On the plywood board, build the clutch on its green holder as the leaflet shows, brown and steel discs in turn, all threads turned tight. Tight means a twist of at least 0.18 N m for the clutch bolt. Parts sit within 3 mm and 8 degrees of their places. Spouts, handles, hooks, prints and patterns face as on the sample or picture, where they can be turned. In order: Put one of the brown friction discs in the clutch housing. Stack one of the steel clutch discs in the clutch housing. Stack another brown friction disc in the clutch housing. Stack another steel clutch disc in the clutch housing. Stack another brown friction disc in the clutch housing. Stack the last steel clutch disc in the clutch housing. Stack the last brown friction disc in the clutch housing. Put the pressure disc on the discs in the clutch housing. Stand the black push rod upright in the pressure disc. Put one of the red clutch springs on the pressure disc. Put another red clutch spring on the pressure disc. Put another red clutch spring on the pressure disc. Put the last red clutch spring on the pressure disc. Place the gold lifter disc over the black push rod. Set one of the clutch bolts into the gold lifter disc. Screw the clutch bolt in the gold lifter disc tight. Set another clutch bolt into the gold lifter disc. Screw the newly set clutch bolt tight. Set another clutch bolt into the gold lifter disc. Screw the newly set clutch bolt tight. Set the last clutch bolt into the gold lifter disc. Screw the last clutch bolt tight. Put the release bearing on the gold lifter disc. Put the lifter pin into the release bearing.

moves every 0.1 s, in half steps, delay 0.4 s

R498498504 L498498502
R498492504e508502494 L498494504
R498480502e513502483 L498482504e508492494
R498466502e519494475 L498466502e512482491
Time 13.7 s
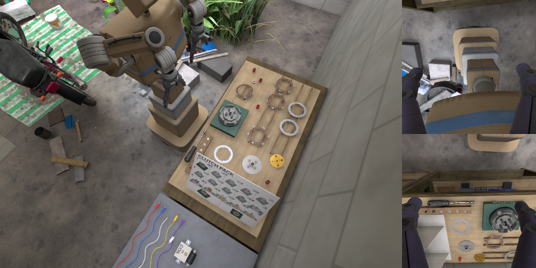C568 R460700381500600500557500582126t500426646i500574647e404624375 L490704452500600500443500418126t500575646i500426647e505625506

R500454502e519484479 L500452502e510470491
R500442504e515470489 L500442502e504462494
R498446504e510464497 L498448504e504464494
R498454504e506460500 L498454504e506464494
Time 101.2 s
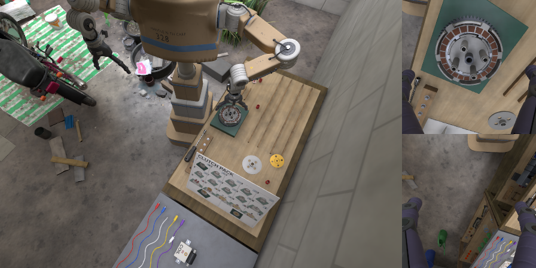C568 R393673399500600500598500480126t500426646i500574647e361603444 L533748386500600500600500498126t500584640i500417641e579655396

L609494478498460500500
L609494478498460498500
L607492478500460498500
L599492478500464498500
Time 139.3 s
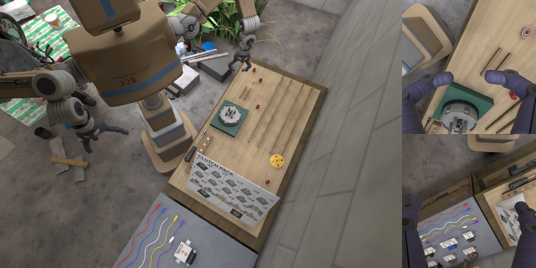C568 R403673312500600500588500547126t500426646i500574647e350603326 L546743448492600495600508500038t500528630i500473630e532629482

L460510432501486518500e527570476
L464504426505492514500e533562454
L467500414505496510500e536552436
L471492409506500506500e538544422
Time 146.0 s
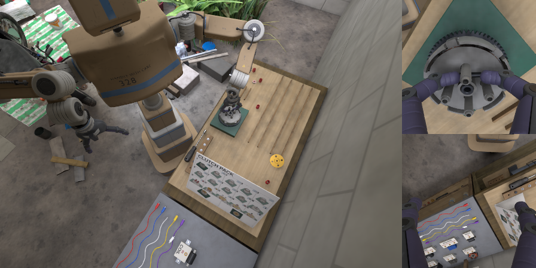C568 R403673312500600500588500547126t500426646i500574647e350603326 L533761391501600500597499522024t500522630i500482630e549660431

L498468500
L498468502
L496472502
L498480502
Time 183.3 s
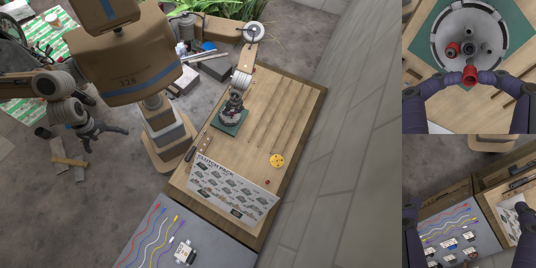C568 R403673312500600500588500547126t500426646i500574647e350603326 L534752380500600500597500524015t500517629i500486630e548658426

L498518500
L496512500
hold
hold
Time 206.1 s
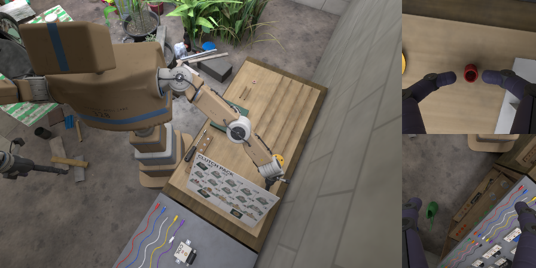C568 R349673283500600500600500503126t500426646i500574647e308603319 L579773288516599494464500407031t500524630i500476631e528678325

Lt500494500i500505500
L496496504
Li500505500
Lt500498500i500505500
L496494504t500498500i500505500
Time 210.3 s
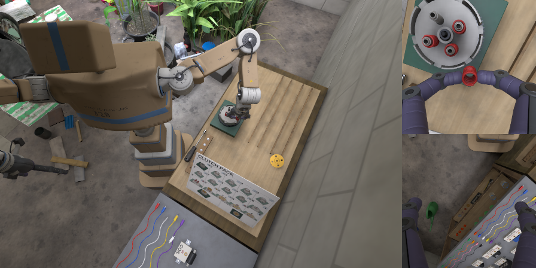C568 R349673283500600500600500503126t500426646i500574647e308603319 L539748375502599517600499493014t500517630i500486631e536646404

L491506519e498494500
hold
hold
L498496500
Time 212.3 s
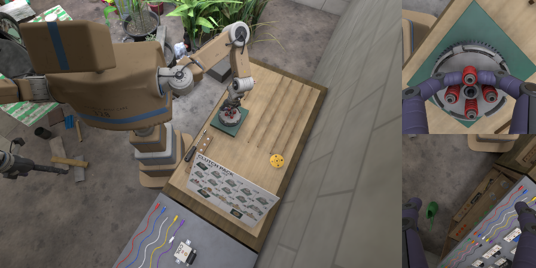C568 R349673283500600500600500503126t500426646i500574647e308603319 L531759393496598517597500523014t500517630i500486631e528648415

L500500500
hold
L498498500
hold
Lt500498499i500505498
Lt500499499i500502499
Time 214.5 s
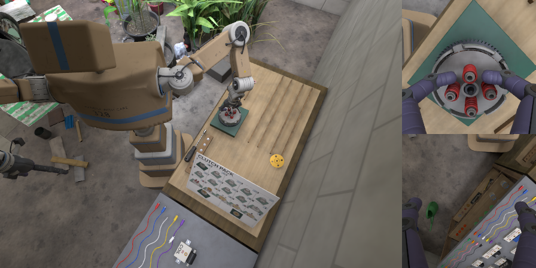C568 R349673283500600500600500503126t500426646i500574647e308603319 L531757392496598517597500523034t500525630i500475631e528648415

L571508414499480490500
L571514414497480490500
L568518418497480488500
L568518420497478486500
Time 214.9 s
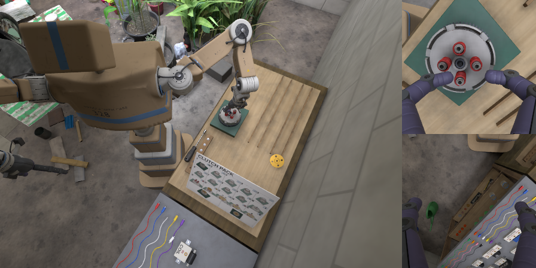C568 R349673283500600500600500503126t500426646i500574647e308603319 L538750384498599516596497529039t500528630i500472631e530644412

L570520418495478486500
L569520416495478486500
L567522416495476486500
L568522418493476484500
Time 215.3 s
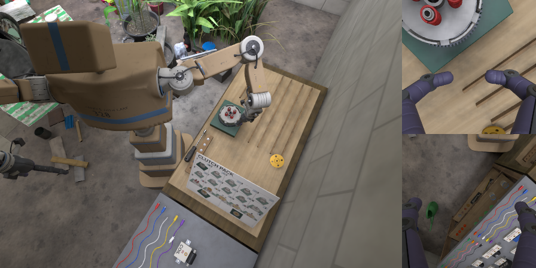C568 R349673283500600500600500503126t500426646i500574647e308603319 L554754366502599516590491543039t500528630i500472631e540650396

L570520420493478484500
L570520420493480486500
L570520420493480488500
L568520420493482488500
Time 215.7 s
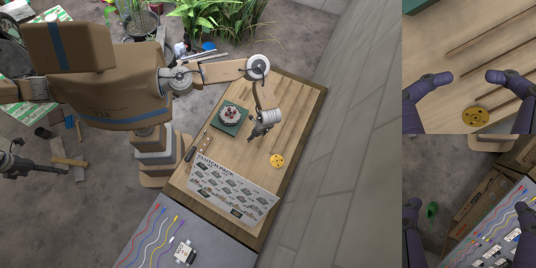C568 R349673283500600500600500503126t500426646i500574647e308603319 L567758350508599514582486556039t500528630i500472631e545655379

L564520426495484488500
L558520435495488490500e453560376
L543518453498492492500e444566393
L528510468
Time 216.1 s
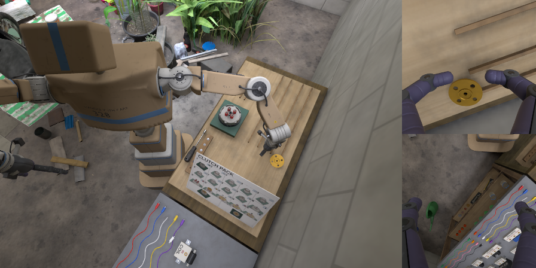C568 R349673283500600500600500503126t500426646i500574647e308603319 L581763332514598511570483569039t500528630i500472631e546662360

L511506489498500496500
hold
L498496504
hold
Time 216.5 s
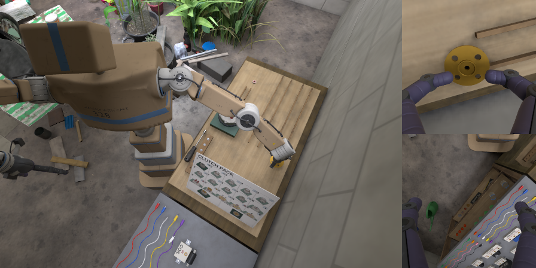C568 R349673283500600500600500503126t500426646i500574647e307603319 L594769317518598510562481576039t500528630i500472631e537674336

hold
hold
hold
L494494506
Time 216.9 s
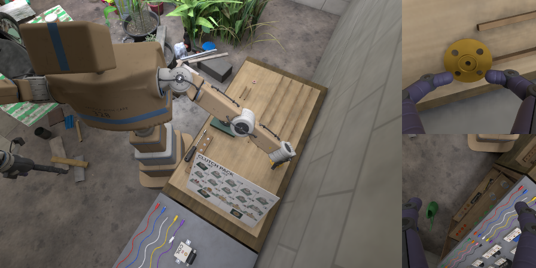C568 R349673283500600500600500503126t500426646i500574647e307603319 L595770316519598509562481576039t500528630i500472631e533679333

hold
L494494506
L494494504
hold
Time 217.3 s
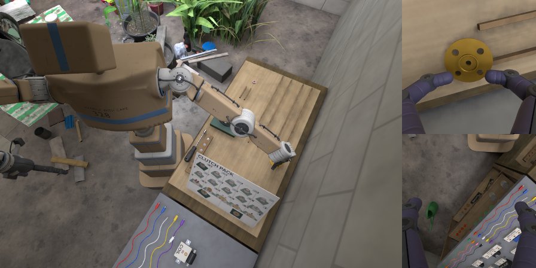C568 R349673283500600500600500503126t500426646i500574647e308603319 L595770316519598509562481576039t500528630i500472631e533679332

hold
L496508504
L498520504498500498500
L498524504
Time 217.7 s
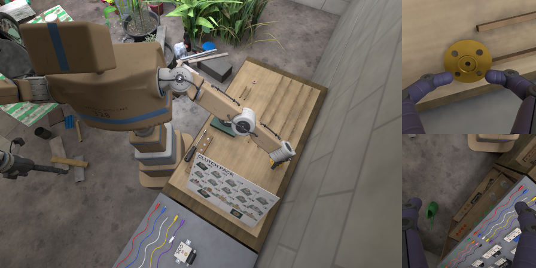C568 R349673283500600500600500503126t500426646i500574647e308603319 L595769316519598509562481576039t500528630i500472631e534678333

L496520504
L496514504
L496510502
L496504502
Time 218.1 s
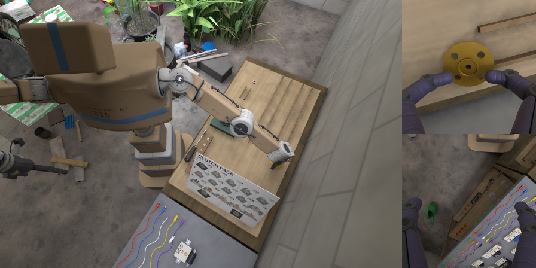C568 R349673283500600500600500503126t500426646i500574647e308603319 L595772316520598508562481576039t500528630i500472631e533681333

hold
hold
Lt500494500i500505500
hold
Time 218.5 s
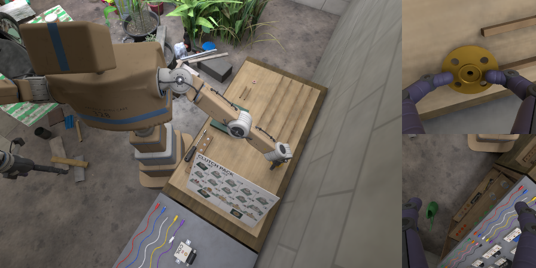C568 R349673283500600500600500503126t500426646i500574647e308603319 L595776316520598508562481576039t500528630i500473631e531686333

hold
Lt500502500i500505500
hold
Li500504501
Li500504500
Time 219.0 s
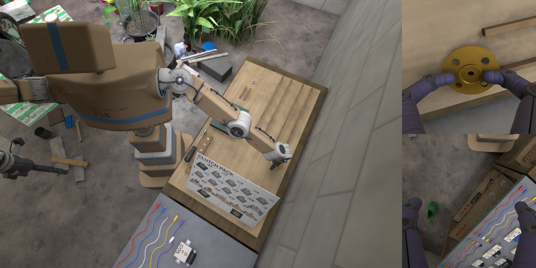C568 R349673283500600500600500503126t500426646i500574647e308603319 L595776316520598508562481576032t500524630i500476630e531686333

Li500504500
Li500505500
Lt500496499i500502499
Lt500494499i500504498
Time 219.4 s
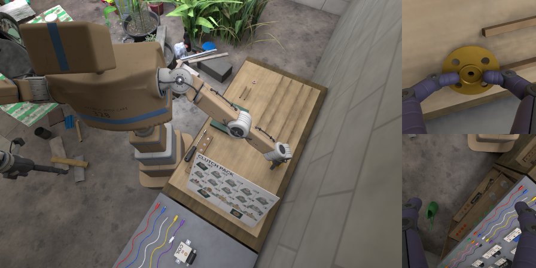C568 R349673283500600500600500503126t500426646i500574647e308603319 L595776316520598508562481576028t500525630i500481630e531686333

hold
Lt500495499i500505498
hold
hold
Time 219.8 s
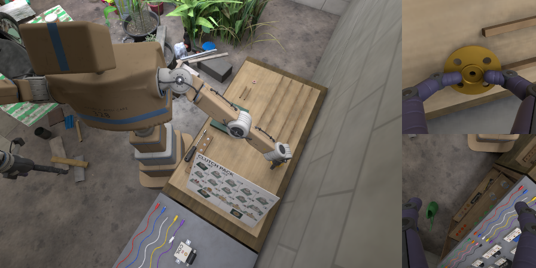C568 R349673283500600500600500503126t500426646i500574647e308603319 L595776316520598508562481576026t500526630i500483631e531686333

L496484502
L496468504500498498500
L493444510e539426518
L483430517500498502500t500495498i500507497e557398551
L464434534498500504500t500494498i500509496e563406595
L447456555498498504500e546434614
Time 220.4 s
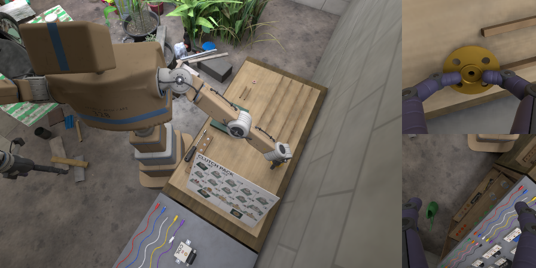C568 R349673283500600500600500503126t500426646i500574647e308603319 L595776317520598508562481576025t500524630i500483630e531685333

L439464563496498504500
L432474570496496506500
L426476578496496506500
L421476583494494506500
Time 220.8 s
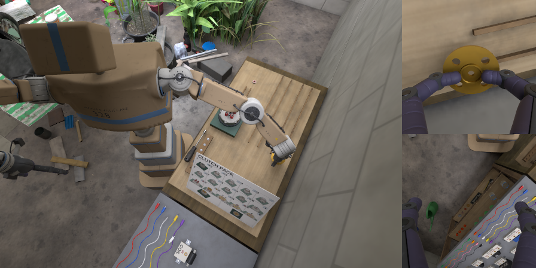C568 R349673283500600500600500503126t500426646i500574647e307603319 L592765320520598508561481577025t500524630i500482631e542668344

L421478585494494508500
L421478587494494508500
L425478582496494508500e475480592
L423478584497494510500
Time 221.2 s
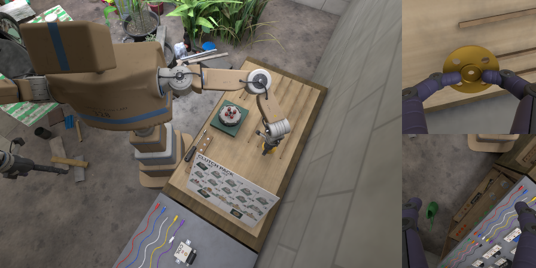C568 R349673283500600500600500503126t500426646i500574647e308603319 L580759334518598506560485579024t500524631i500483631e546658369

L423480584495494510500
L423478584494494508500t500493497i500510496
L423480584496494508500
L425486582496496508500
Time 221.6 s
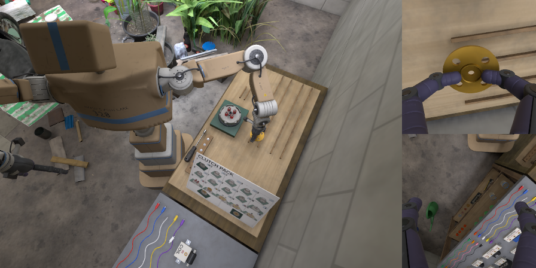C568 R349673283500600500600500503126t500426646i500574647e308603319 L566755348514599503558489581024t500524631i500483631e543652390

L426492580496496506500
L430498574496496506500e441468555
L443502561e460464528
L460502544498498504500e476466509
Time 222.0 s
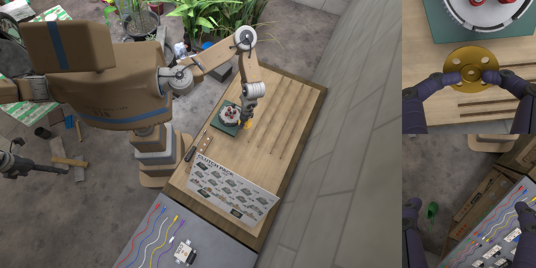C568 R349673283500600500600500503126t500426646i500574647e308603319 L549750367508600500554496584024t500524631i500483631e533646409

L476500527e488474503
L489498513e498488496
L496498504
hold
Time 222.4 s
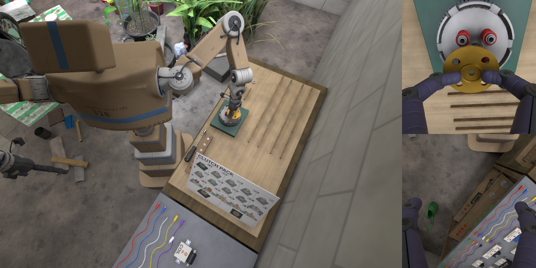C568 R349673283500600500600500503126t500426646i500574647e308603319 L535750382505600498553499585024t500523631i500483631e521640420

hold
hold
hold
L500498500
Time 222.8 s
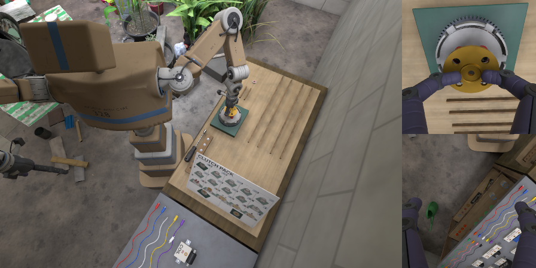C568 R349673283500600500600500503126t500426646i500574647e308603319 L532751386504600497552501585024t500523631i500483631e520637420

hold
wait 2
L498502502500500496500
L498504502500500492500e500500502
L498504502e506496494
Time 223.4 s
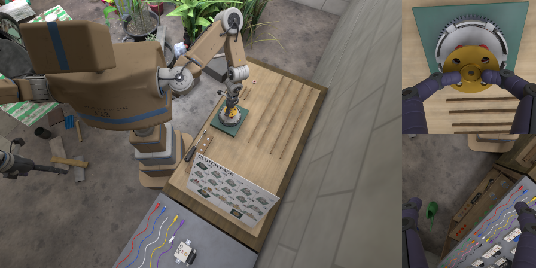C568 R349673283500600500600500503126t500426646i500574647e308603319 L532751385504600497552501585024t500523631i500483631e520637420

L498504502e509494489
L498506502e510494491
L498504502e510496491
L498502502e506496496
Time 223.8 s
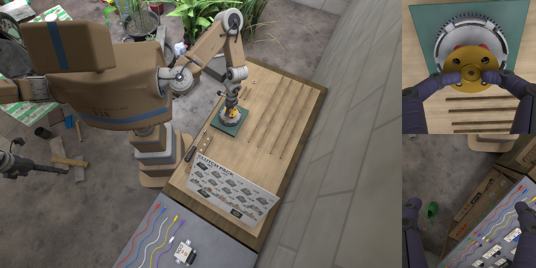C568 R349673283500600500600500503126t500426646i500574647e308603319 L532752386507600497552499585024t500523631i500483631e520637420

Le502498498
hold
hold
Lt500495498i500507497
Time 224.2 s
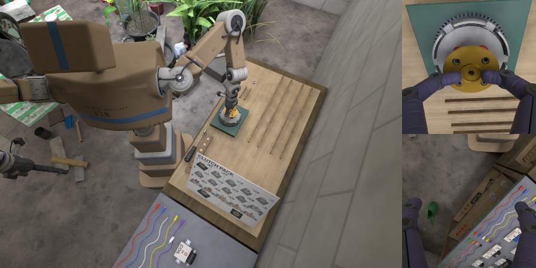C568 R349673283500600500600500503126t500426646i500574647e308603319 L533753386507600497552499585024t500523631i500483631e522637418

Lt500498499i500503499
Lt500501500i500499500
Lt500504500i500497500
Lt500506500i500494500
Lt500506500i500489500
Lt500502499i500491499
hold
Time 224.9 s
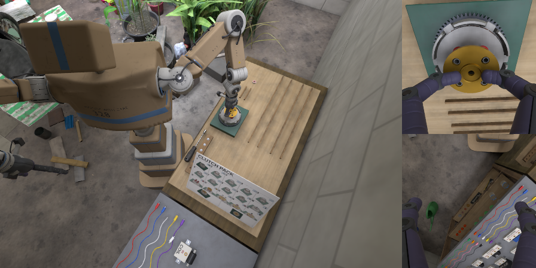C568 R349673283500600500600500503126t500426646i500574647e308603319 L532753386507600497552499585025t500524631i500483631e523636418

Li500498499
hold
hold
hold
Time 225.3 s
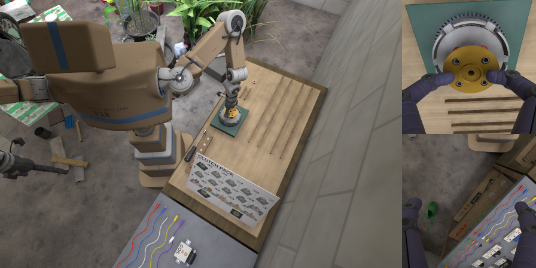C568 R349673283500600500600500503126t500426646i500574647e308603319 L533753386507600497552499585040t500529630i500473631e523637418

L498486502e500484496
L500472498500502498500e501468486
L503460486500510500500e510450465
L508458469500518500500e521446445
L512470455502528502500
L515484447502534502500
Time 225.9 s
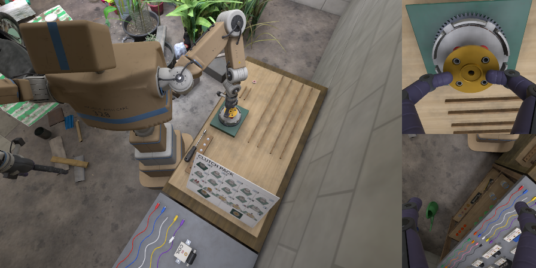C568 R349673283500600500600500503126t500426646i500574647e308603319 L533753386507600497552499585041t500529630i500472630e523636417

L515492447502536502500
L515494451502536502500
L514494455502536502500
L514492455502536502500
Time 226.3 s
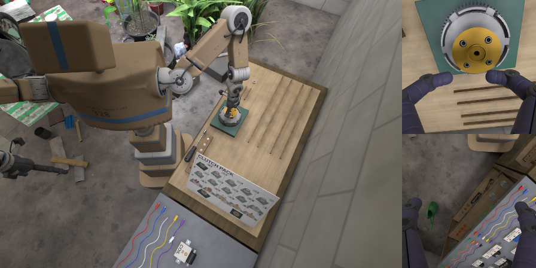C568 R349673283500600500600500503126t500426646i500574647e308603319 L534746380506600497562498579041t500529630i500472630e526626408

L513492453502536502500
L515494451504536502500
L515494449502534502500
L515494449502532504500
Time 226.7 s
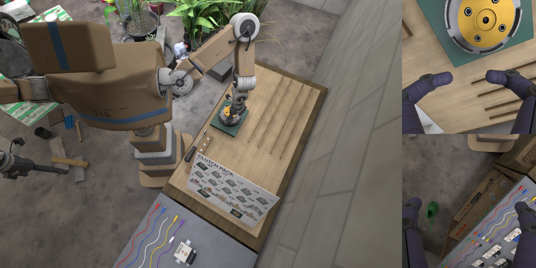C568 R349673283500600500600500503126t500426646i500574647e308603319 L538745369504600498580498560041t500529630i500472630e532627400

L514494455502526502500
L510496467500518500500
L503496484500508500500
L500496496500502500500
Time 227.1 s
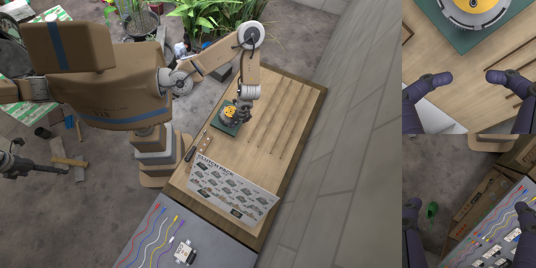C568 R349673283500600500600500503126t500426646i500574647e308603319 L541744358502600499593499537041t500529630i500472630e537629392

hold
hold
B499500504
B494502514
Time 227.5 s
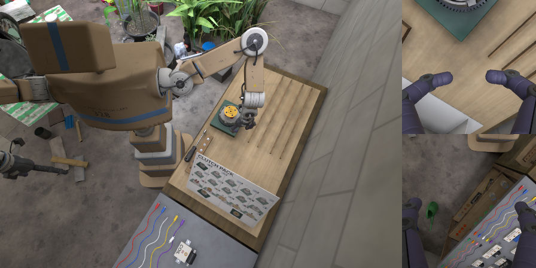C568 R349673283500600500600500503126t500426646i500574647e308603319 L543743351500600500597500524041t500529630i500472630e539632387

B488504529
B482505545
B477506557
B472507568
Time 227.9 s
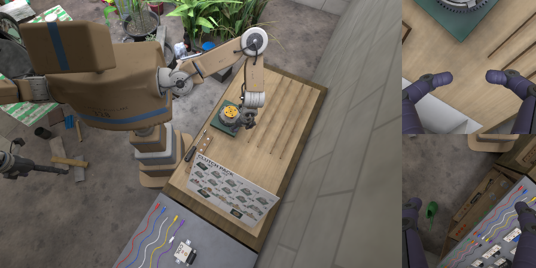C568 R350673283500600500600500504126t500426646i500574647e308603319 L544743352500600500597500525041t500529630i500472630e539632388

B470507574
B470507574
B471507571
B473507566
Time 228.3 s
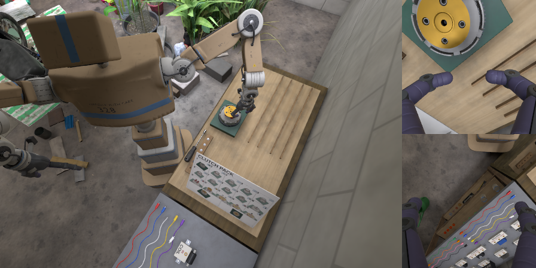C568 R364673285500600500598500518126t500426646i500574647e316603315 L547743380500600500593500538041t500529630i500472630e538632411

B478506556
B482505545
B489503528
B495501512
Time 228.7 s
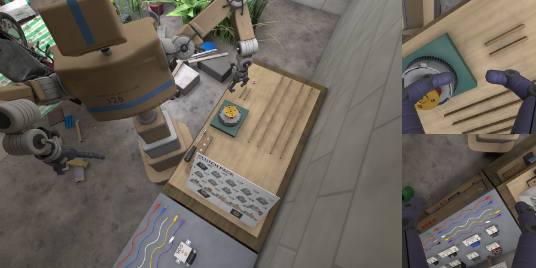C568 R385673291500600500593500538126t500426646i500574647e332603310 L543743422500600500583500556041t500529630i500472630e528632451

hold
hold
hold
hold
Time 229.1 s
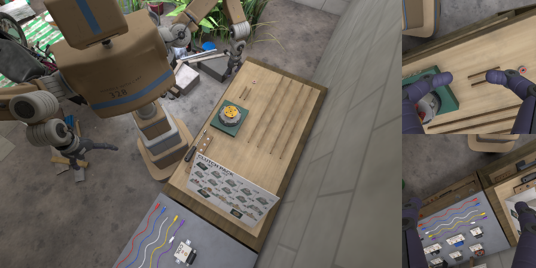C568 R395673297500600500588500548126t500426646i500574647e342603309 L538743445500600500576500565041t500529630i500472630e518632474

hold
hold
hold
hold
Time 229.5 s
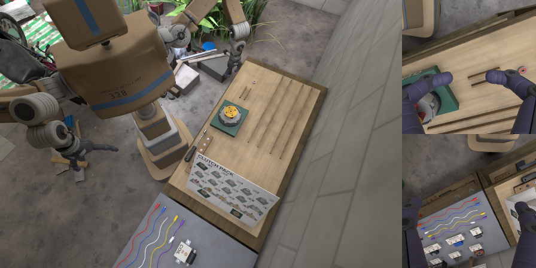C568 R395673296500600500588500548126t500426646i500574647e342603309 L538743444500600500576500565041t500529630i500472630e518632475

hold
hold
L493498484500508500500t500494500i500505500
L488500463500516500500
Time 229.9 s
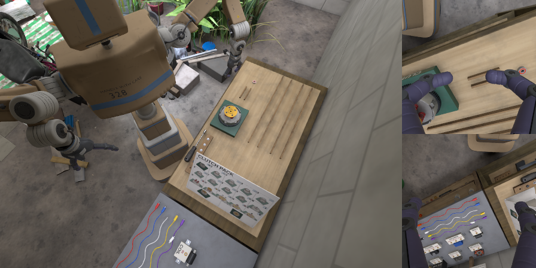C568 R395673296500600500588500548126t500426646i500574647e342603309 L538743444500600500576500565041t500529630i500472630e518632475

L480502433500532500500
L475504413500544500500t500498500i500505500
L470504400500556500500t500499500i500504500
L468504400500562500500t500498500
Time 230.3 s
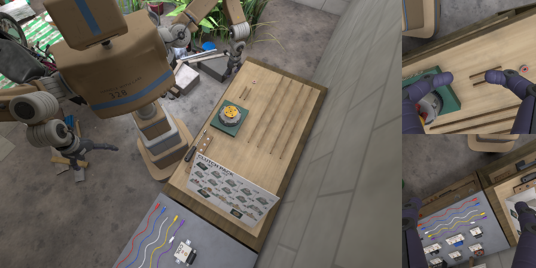C568 R395673296500600500588500548126t500426646i500574647e342603309 L537743442500600500578500562036t500526630i500474630e518632475

L464504396500570500500t500499500i500500501
L464504402500570500500t500497498i500507497
L472502423498556498500t500498500i500501500
L479502449500538498500t500496498i500508496
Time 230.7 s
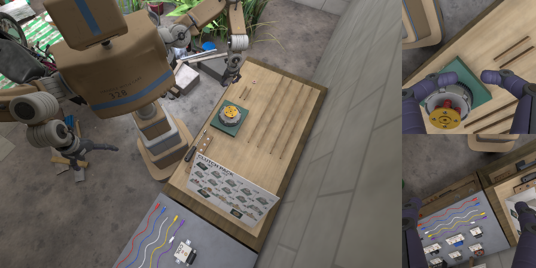C568 R395673296500600500588500548126t500426646i500574647e342603309 L532745424500600500594500533027t500522630i500479630e526641468

L480502463500530500500t500500501i500498501e516530455
L482500465500528500500e515512453
L486498465500528500500e514504455
L477502447500542500500e516508431
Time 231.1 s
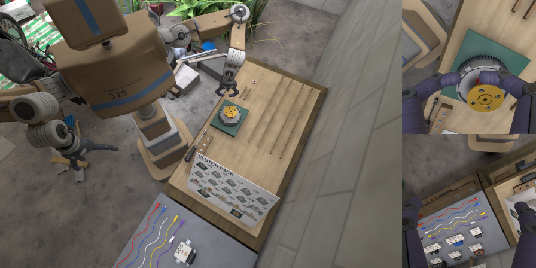C568 R395673296500600500588500548126t500426646i500574647e342603309 L527746406500600500599500490021t500520629i500483629e535659455

L464504424500562500500i500499501e519506403
L457512408500574500500e513506379
L451522409500578500500e505496378
L449536413498578500500e493496378
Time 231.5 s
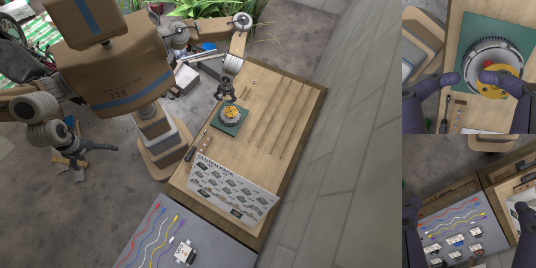C568 R395673296500600500588500548126t500426646i500574647e342603309 L523747398500600500595500469022t500520630i500481630e538663446

L451544419498574500500e484498385
L451550421498570500500e474512391
L451550421498564500500
L454548428498556500500
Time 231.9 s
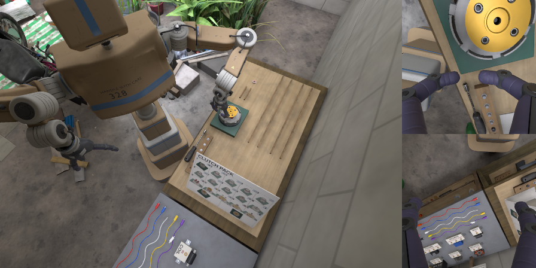C568 R395673296500600500588500548126t500426646i500574647e342603309 L515751379500600501566501425023t500520630i500481631e540664424

L456544434498548500500
L465536448498536500500
L474524463498524500500
L485512481498512500500
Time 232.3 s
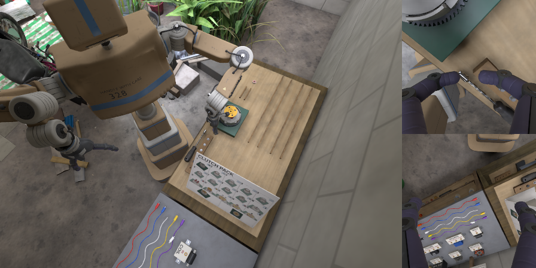C568 R395673296500600500588500548126t500426646i500574647e342603309 L505762362500600501523501403023t500520630i500481631e535666401

hold
hold
L500498502
hold
